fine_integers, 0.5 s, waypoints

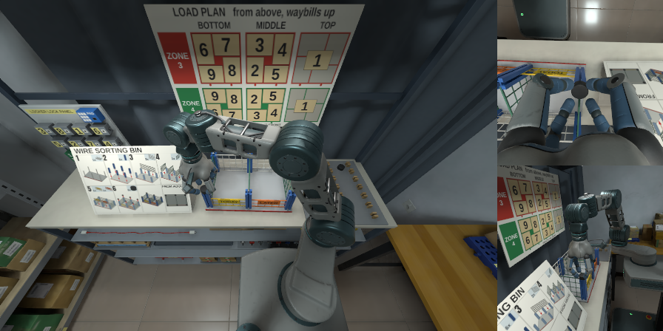R 361 343 1026, 0 0 -100, 67 74 0, 37, tips 0 -28 158, 28 0 157, 0 28 158, -28 0 157. Base. Camera 17 165 1552, 65 2 -76, 2 -100 0
36067,34320,102634,11370,29279,50,3724,0,-2823,15751,2817,0,15729,0,2801,15759,-2792,0,15736,0,0,0

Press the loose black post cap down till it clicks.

36053,34329,102613,11364,29280,40,1991,0,-2001,15626,1792,0,15522,0,1641,15533,-1765,0,15509,1,0,-5
